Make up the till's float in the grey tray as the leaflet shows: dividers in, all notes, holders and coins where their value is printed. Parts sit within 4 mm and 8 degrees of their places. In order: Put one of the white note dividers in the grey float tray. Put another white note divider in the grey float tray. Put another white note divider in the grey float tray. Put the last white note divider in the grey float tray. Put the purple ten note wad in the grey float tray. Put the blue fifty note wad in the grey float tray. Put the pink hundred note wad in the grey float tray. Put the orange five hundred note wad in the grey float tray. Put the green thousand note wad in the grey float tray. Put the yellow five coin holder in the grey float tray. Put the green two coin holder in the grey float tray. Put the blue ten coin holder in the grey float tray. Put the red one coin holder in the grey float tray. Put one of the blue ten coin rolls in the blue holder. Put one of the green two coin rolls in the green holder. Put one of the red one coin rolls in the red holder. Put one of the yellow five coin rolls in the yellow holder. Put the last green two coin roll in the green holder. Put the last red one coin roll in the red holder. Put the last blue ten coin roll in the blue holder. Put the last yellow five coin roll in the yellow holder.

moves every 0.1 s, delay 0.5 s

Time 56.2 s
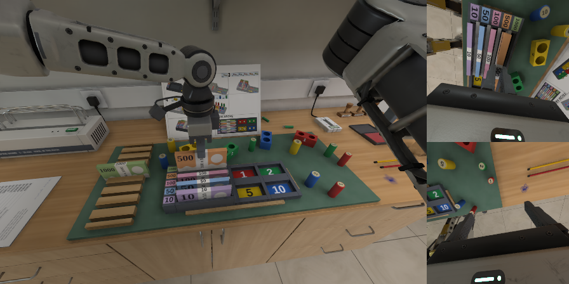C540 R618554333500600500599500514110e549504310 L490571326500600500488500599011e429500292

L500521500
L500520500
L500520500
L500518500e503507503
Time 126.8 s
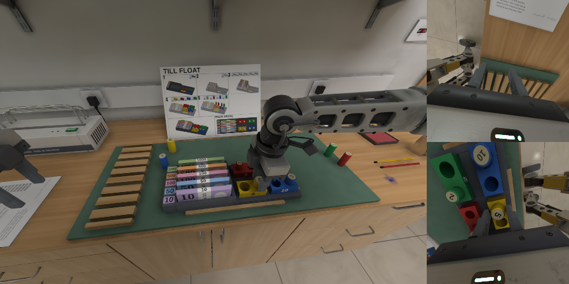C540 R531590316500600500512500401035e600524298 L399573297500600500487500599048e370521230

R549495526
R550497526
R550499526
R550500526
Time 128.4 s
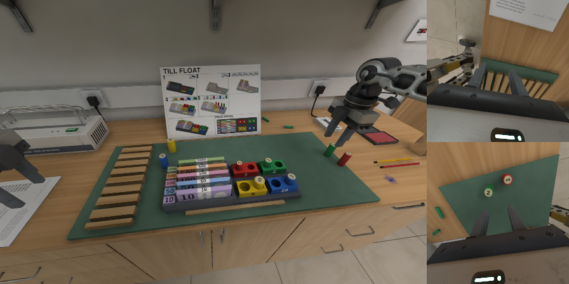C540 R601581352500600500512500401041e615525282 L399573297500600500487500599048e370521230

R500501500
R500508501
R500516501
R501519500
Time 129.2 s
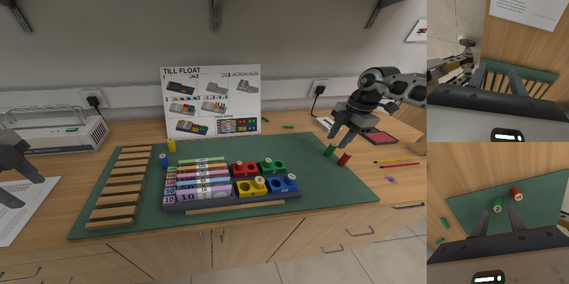C540 R607588356500600500512500401041e614526284 L399573297500600500487500599048e370521230

R500500500500500500460
hold
hold
hold
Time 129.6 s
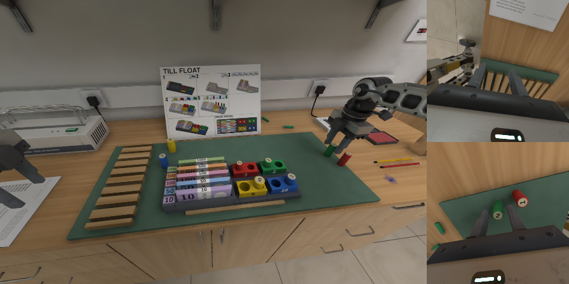C540 R607593356500600500512500401041e613528284 L399573297500600500487500599048e370521230

hold
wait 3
R499498500
R493489497
R484479494
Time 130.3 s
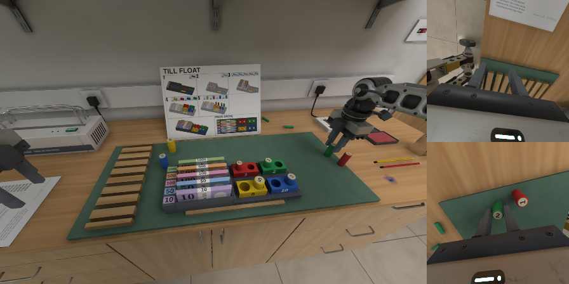C540 R607593356500600500512500401022e614528284 L399573297500600500487500599048e370521230

R470475489
R458477485
R451481483
R449484482e498492502
R449486481e496492505
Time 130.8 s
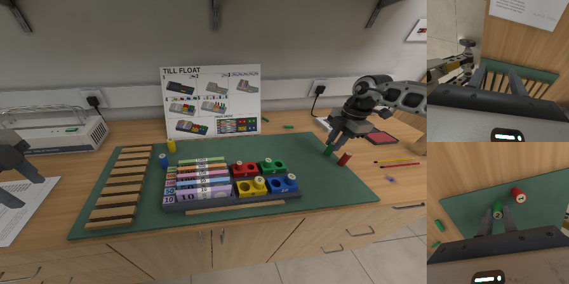C540 R604590355500600500512500401022e614528284 L399573297500600500487500599048e370521230

R448488481e493494509
R448491482e491493511
R450493482
R455497484
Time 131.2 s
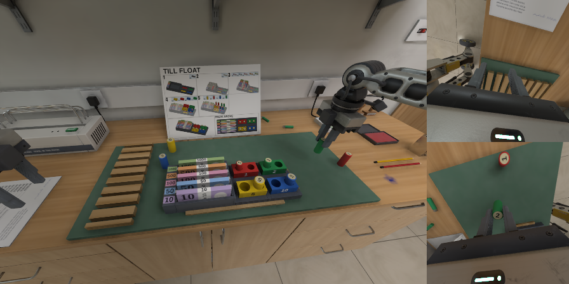C540 R587581348501600501512501401022e615525282 L399573297500600500487500599048e370521230

R463503487
R478511492
R491515497
R498511499
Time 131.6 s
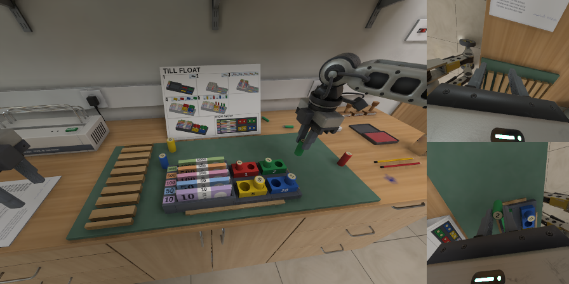C540 R565577340501600500512500401022e613522285 L399573297500600500487500599048e370521230

hold
hold
hold
R500502500
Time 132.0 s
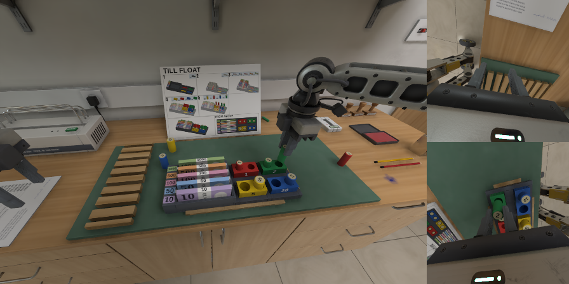C540 R552579336500600500512500401022e608521290 L399572297500600500487500599048e370521230

R500505500
R500509500
R500513500
R500516500
R500517500
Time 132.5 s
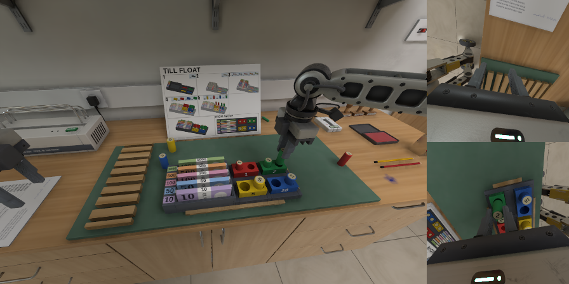C540 R551581336500600500512500401022e608522291 L399572297500600500487500599048e370521230

R500513500
R500508500500500500510
R500503500500500500509
hold
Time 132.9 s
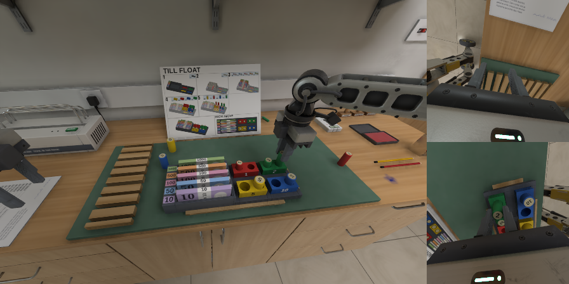C540 R551585336500600500512500401022e608523291 L399572297500600500487500599048e370521230

R500498500
R500494500
R502484500
R507475500
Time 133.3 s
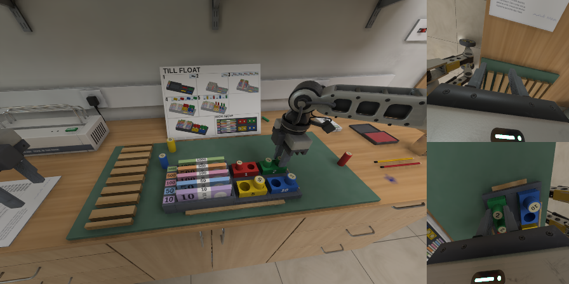C540 R551590336500600500512500401032e608526291 L399572297500600500487500599048e370521230

R521476503
R536483505500500500508e515494481
R547490506
R553493507
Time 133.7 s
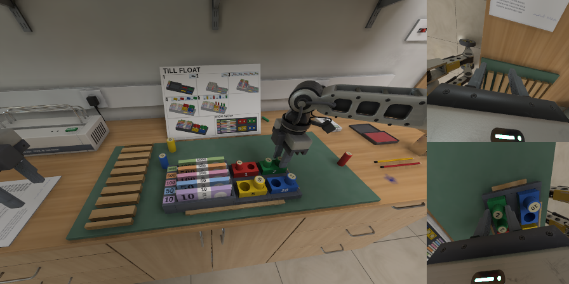C540 R551590336500600500512500401031e608525291 L399572297500600500487500599048e370521230

R556496507
R556498508
R556501508
R555503508
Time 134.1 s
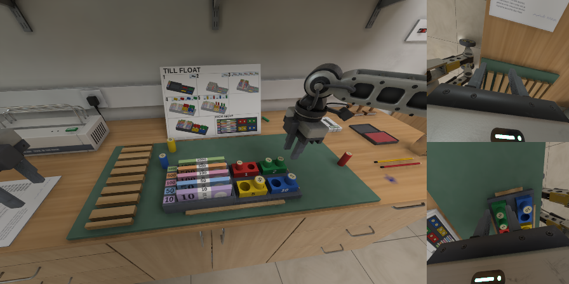C540 R560580337500600500512500401039e612523286 L399572297500600500487500599048e370521230

R553506507
R549508506
R537513505
R524517504e500501500
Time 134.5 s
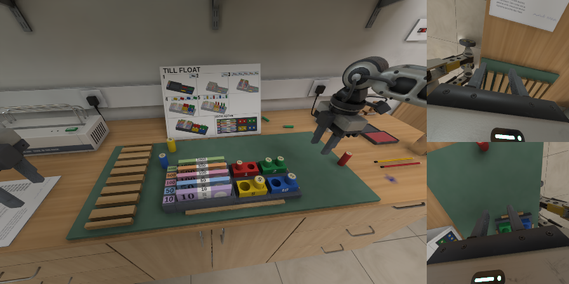C540 R583578340500600500512500401039e618524277 L399572297500600500487500599048e370521230

R511512502e499498502
hold
hold
R500500500
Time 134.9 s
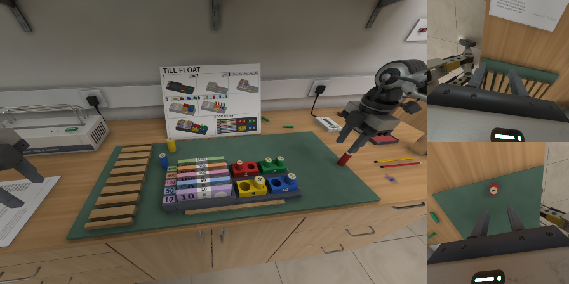C540 R606580343500600500512500401039e621526272 L399572297500600500487500599048e370521230

R500501500
R500508500
R500515500
R500518500
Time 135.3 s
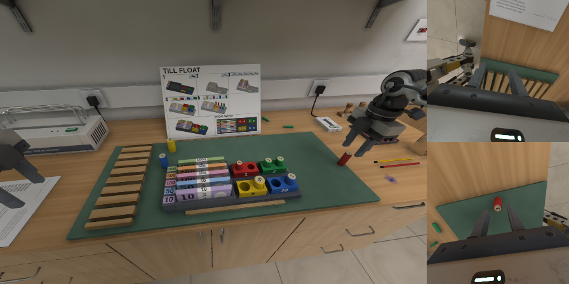C540 R612585344500600500512500401039e621526273 L399573297500600500487500599048e370521230

R500516500
R500510500
hold
hold
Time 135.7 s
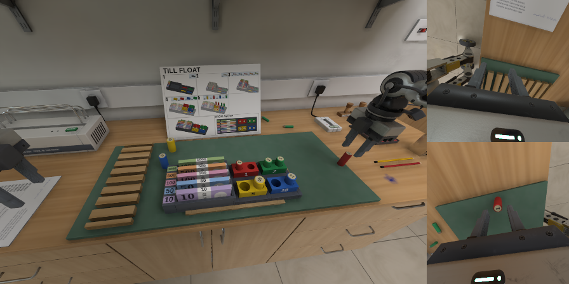C540 R612586344500600500512500401039e621527273 L399572297500600500487500599048e370521230

R500500500500500500461
hold
hold
hold
